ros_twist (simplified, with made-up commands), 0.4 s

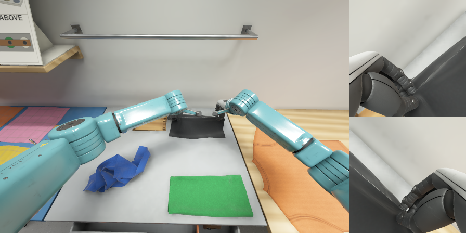R 646 -216 817, 6 -1 -100, 100 -1 6, 0, tips 16 42 123, 21 55 125, 4 53 123. L 644 -16 817, 5 0 -100, -100 2 -5, 0, tips 15 -42 123, 22 -55 125, 4 -55 124. Base. Head 0 45. Camera 179 0 1292, 71 0 -71, 0 -100 0

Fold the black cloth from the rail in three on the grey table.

right_twist: {linear: {x: -0.003, y: -0.001, z: 0.024}, angular: {x: 0.00, y: -0.01, z: 0.00}}
right_gripper: {position: 0.000}
right_thumb: {thumb_x: 0.000, thumb_y: 0.000, thumb_z: 0.000}
right_index: {index_x: 0.000, index_y: 0.000, index_z: 0.000}
right_middle: {middle_x: 0.000, middle_y: -0.002, middle_z: 0.001}
left_twist: {linear: {x: 0.000, y: 0.002, z: 0.026}, angular: {x: -0.01, y: -0.01, z: 0.00}}
left_gripper: {position: 0.000}
left_thumb: {thumb_x: 0.000, thumb_y: 0.000, thumb_z: 0.000}
left_index: {index_x: 0.000, index_y: 0.000, index_z: 0.000}
left_middle: {middle_x: 0.000, middle_y: 0.000, middle_z: 0.000}
cmd_vel: {linear: {x: 0.000, y: 0.000}, angular: {z: 0.000}}
head: {pan: 0.00, tilt: 0.00}
